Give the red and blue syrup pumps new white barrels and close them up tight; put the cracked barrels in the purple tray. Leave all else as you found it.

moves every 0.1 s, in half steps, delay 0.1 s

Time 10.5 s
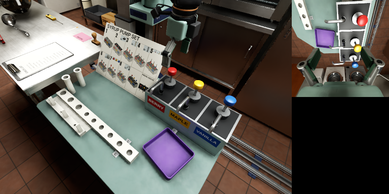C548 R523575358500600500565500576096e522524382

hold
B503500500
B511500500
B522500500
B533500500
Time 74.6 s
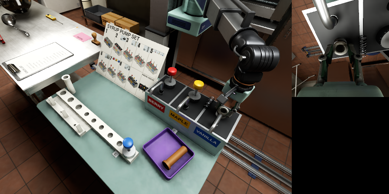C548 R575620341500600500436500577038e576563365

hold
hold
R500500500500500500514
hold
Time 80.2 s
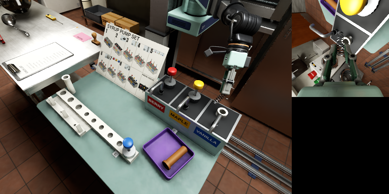C548 R573600349493584446545551573019e579555406

R505470470512570408500
R505476472518570412500
R506492477519560424500
R502508482519548441500
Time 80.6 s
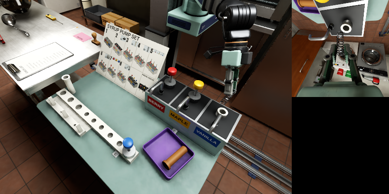C548 R574596345513587452583517553019e569550397

R503528488511530464500
R501538494
R500534498
R500518500
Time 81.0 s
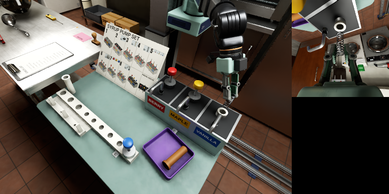C548 R574602343521586454591500542019e565554394

hold
hold
hold
R500510500502500500500
R500518500
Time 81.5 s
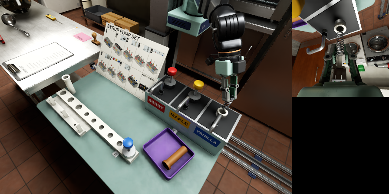C548 R574602343521586454591500542019e565555394

R500528500
R500532500
R500540500
R500546500
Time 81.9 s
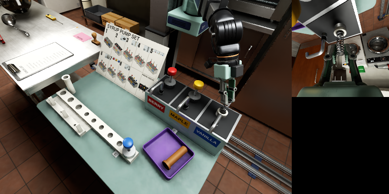C548 R574608343521587455591500542019e565559394

R500550500
R500544500
R500530500
hold
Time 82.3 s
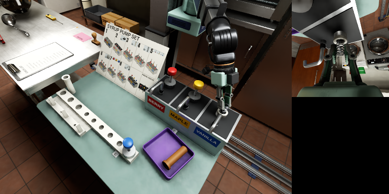C548 R574615343521587455591500542019e565565394

hold
hold
R500500500500500500515
hold
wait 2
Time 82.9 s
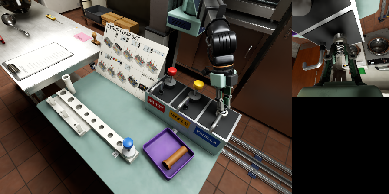C548 R574616343521587455591500542025e566566394

hold
hold
R500498500
R500484500
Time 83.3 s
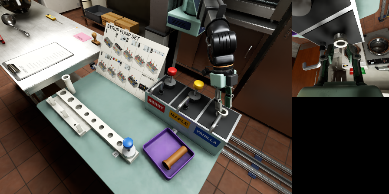C548 R574616343521587455591500542034e565566394

R500466500
R496442499500498500500
R484428496501494502530
R451426488506486508500
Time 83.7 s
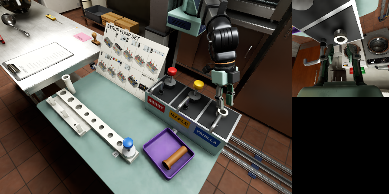C548 R574610343521587455591500542034e565559393

R415432479511476515500
R382444471516466520500
R366456465518458521500
R357470461520454521500
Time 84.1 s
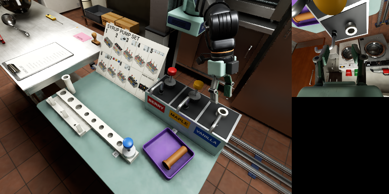C548 R557598339519592465582505558064e551548383

R354480456520452521500
R353492454520452521500
R356504450518450519500
R358520449516450518500
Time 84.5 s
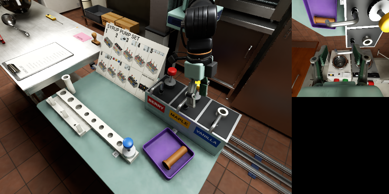C548 R536595332516596479564507576064e531543366

R361532447514450518500
R362544448512450517500
R366554449512450517500
R370568452510450517500
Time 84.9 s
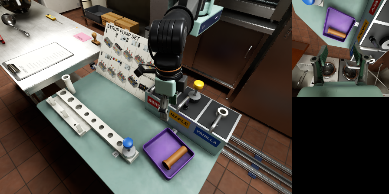C548 R512600323511599490539505592064e513547349

R375576455509450515500
R386584460509454515500
R401588466507460514500
R430578477506472510500
